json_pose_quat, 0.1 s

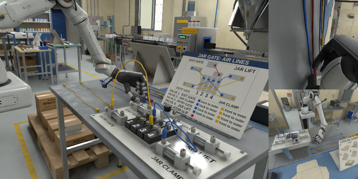R 733 -77 6, -9 -81 -58, 99 -11 0, 5, tips 23 47 154, 25 86 157, 9 62 105, -14 57 94, -30 56 85. Base. Camera -2 -849 390, 63 72 -29, 76 -65 2
{"arm": {"position": [0.733, -0.077, 0.006], "rotation": [0.308, 0.663, 0.590, -0.342], "gripper": 0.005, "thumb": [0.023, 0.047, 0.154], "index": [0.025, 0.086, 0.157], "middle": [0.009, 0.062, 0.105], "ring": [-0.014, 0.057, 0.094], "little": [-0.030, 0.056, 0.085]}, "base": [0.000, 0.000, 0.000]}

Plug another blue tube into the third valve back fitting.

{"arm": {"position": [0.732, -0.078, 0.004], "rotation": [0.307, 0.662, 0.590, -0.345], "gripper": 0.008, "thumb": [0.024, 0.046, 0.155], "index": [0.024, 0.088, 0.158], "middle": [0.009, 0.062, 0.106]}}
